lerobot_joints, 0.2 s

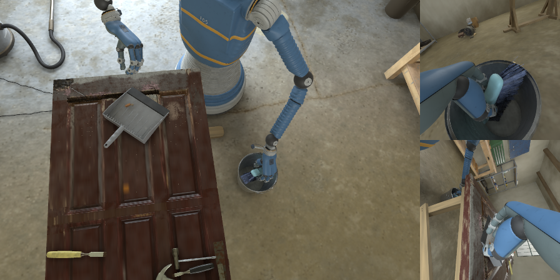R joints 136 49 39 121 -13 -11 -109, 623 -111 895, 60 26 -76, -19 97 18, 40, tips 27 42 198, 37 107 200, 8 108 200, -22 109 194. L joints 169 130 -19 68 13 26 -90, 442 750 208, 14 -17 -98, -56 -83 6, 40, tips 26 -41 198, 37 -107 199, 7 -108 199, -22 -103 194. Torso joints 62. Camera 1079 650 2160, -30 -15 -94, -60 80 6
{"right_j1.pos": 136.2, "right_j2.pos": 49.2, "right_j3.pos": 38.9, "right_j4.pos": 121.4, "right_j5.pos": -12.8, "right_j6.pos": -10.5, "right_j7.pos": -109.3, "right_grip.pos": 26, "right_thumb_x.pos": 26.6, "right_thumb_y.pos": 42.1, "right_thumb_z.pos": 198.3, "right_index_x.pos": 37.2, "right_index_y.pos": 107.4, "right_index_z.pos": 199.8, "right_middle_x.pos": 7.6, "right_middle_y.pos": 108.2, "right_middle_z.pos": 199.6, "right_ring_x.pos": -22.1, "right_ring_y.pos": 108.6, "right_ring_z.pos": 193.7, "left_j1.pos": 169.1, "left_j2.pos": 129.6, "left_j3.pos": -19.4, "left_j4.pos": 68.1, "left_j5.pos": 12.6, "left_j6.pos": 26.1, "left_j7.pos": -90.2, "left_grip.pos": 26, "left_thumb_x.pos": 26.1, "left_thumb_y.pos": -41.2, "left_thumb_z.pos": 197.8, "left_index_x.pos": 37.0, "left_index_y.pos": -106.8, "left_index_z.pos": 199.3, "left_middle_x.pos": 7.3, "left_middle_y.pos": -108.0, "left_middle_z.pos": 198.7, "left_ring_x.pos": -21.6, "left_ring_y.pos": -102.9, "left_ring_z.pos": 193.8, "t1.pos": 61.9}

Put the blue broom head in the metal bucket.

{"right_j1.pos": 136.2, "right_j2.pos": 49.2, "right_j3.pos": 38.9, "right_j4.pos": 121.4, "right_j5.pos": -12.8, "right_j6.pos": -10.5, "right_j7.pos": -109.3, "right_grip.pos": 26, "right_thumb_x.pos": 26.7, "right_thumb_y.pos": 42.1, "right_thumb_z.pos": 198.4, "right_index_x.pos": 37.3, "right_index_y.pos": 107.6, "right_index_z.pos": 199.9, "right_middle_x.pos": 7.6, "right_middle_y.pos": 107.6, "right_middle_z.pos": 199.5, "right_ring_x.pos": -22.1, "right_ring_y.pos": 108.2, "right_ring_z.pos": 193.6, "left_j1.pos": 168.8, "left_j2.pos": 129.4, "left_j3.pos": -19.3, "left_j4.pos": 68.7, "left_j5.pos": 12.5, "left_j6.pos": 26.5, "left_j7.pos": -90.0, "left_grip.pos": 17, "left_thumb_x.pos": 28.6, "left_thumb_y.pos": -72.4, "left_thumb_z.pos": 188.9, "left_index_x.pos": 36.1, "left_index_y.pos": -85.2, "left_index_z.pos": 192.7, "left_middle_x.pos": 7.8, "left_middle_y.pos": -95.9, "left_middle_z.pos": 194.5, "left_ring_x.pos": -21.6, "left_ring_y.pos": -103.3, "left_ring_z.pos": 193.9, "t1.pos": 62.0}
